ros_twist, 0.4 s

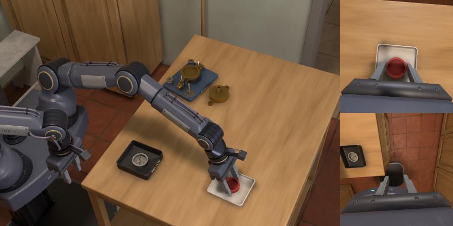R 364 -129 238, 0 0 -100, 0 -100 0, 40. L 760 174 25, 37 -2 -93, -5 -100 0, 57. Base. Camera 1070 -698 1408, -35 57 -74, 89 46 -6

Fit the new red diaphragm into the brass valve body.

right_twist: {linear: {x: 0.000, y: 0.000, z: 0.000}, angular: {x: 0.00, y: 0.00, z: 0.00}}
right_gripper: {position: 0.040}
left_twist: {linear: {x: -0.011, y: 0.014, z: 0.078}, angular: {x: 0.01, y: 0.00, z: 0.01}}
left_gripper: {position: 0.054}
cmd_vel: {linear: {x: 0.000, y: 0.000}, angular: {z: 0.000}}
